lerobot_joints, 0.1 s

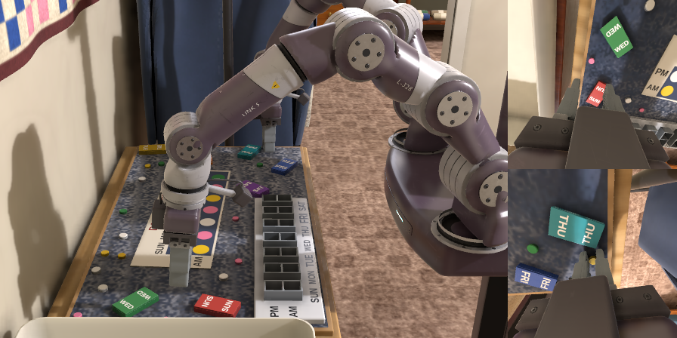R joints 36 30 17 100 0 33 -42, 384 -421 809, 1 0 -100, 10 -99 0, 14. L joints 10 33 12 80 1 50 -10, 541 267 890, 9 1 -100, 0 -100 -1, 40. Torso joints 597. Base. Camera 430 1117 1466, 0 -90 -43, -100 0 0
{"right_j1.pos": 35.9, "right_j2.pos": 30.0, "right_j3.pos": 16.9, "right_j4.pos": 99.9, "right_j5.pos": 0.5, "right_j6.pos": 32.8, "right_j7.pos": -42.1, "right_grip.pos": 15, "left_j1.pos": 9.6, "left_j2.pos": 33.0, "left_j3.pos": 12.2, "left_j4.pos": 79.8, "left_j5.pos": 0.7, "left_j6.pos": 49.8, "left_j7.pos": -10.1, "left_grip.pos": 43, "t1.pos": 596.7, "forward.pos": 0.0, "left.pos": 0.0, "turn_left.pos": 0.0}

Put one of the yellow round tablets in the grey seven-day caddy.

{"right_j1.pos": 35.7, "right_j2.pos": 29.8, "right_j3.pos": 17.0, "right_j4.pos": 100.1, "right_j5.pos": -0.3, "right_j6.pos": 32.5, "right_j7.pos": -41.3, "right_grip.pos": 12, "left_j1.pos": 9.6, "left_j2.pos": 33.0, "left_j3.pos": 12.2, "left_j4.pos": 79.8, "left_j5.pos": 0.7, "left_j6.pos": 49.8, "left_j7.pos": -10.2, "left_grip.pos": 43, "t1.pos": 596.7, "forward.pos": 0.0, "left.pos": 0.1, "turn_left.pos": 0.0}
